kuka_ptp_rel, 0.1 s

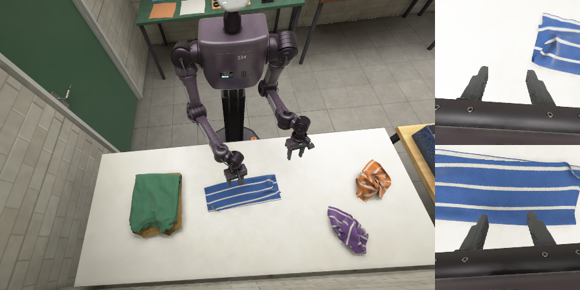R joints 21 -2 -27 79 -33 -87 41, 533 -14 931, 21 -1 -98, 31 -95 7, 57. L joints -11 -6 7 121 50 -87 -44, 419 307 979, 36 2 -93, 25 -97 8, 55. Torso joints 886. Base. Camera 855 -23 2014, -45 -7 -89, 1 100 -9

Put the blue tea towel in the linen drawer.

R: PTP_REL {A1 -0.27, A2 -0.46, A3 -0.63, A4 0.16, A5 1.25, A6 -0.57, A7 1.45}
L: PTP_REL {A1 -0.60, A2 -0.73, A3 1.32, A4 0.81, A5 -2.81, A6 -0.41, A7 -1.26}
L: GRIP(58.4)
SET_torso({t1 1.2})
